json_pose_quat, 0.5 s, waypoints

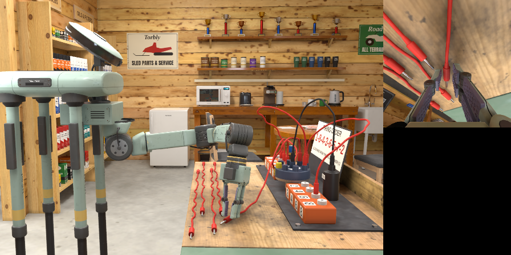R 652 -351 30, -14 -22 -97, 84 -54 1, 24. Base. Camera 563 -1467 432, -3 99 -12, 100 3 0
{"arm": {"position": [0.652, -0.351, 0.030], "rotation": [0.064, 0.871, 0.474, -0.113], "gripper": 0.024}, "base": [0.000, 0.000, 0.000]}

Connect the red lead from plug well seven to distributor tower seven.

{"arm": {"position": [0.652, -0.351, 0.024], "rotation": [0.064, 0.871, 0.475, -0.112], "gripper": 0.000}}
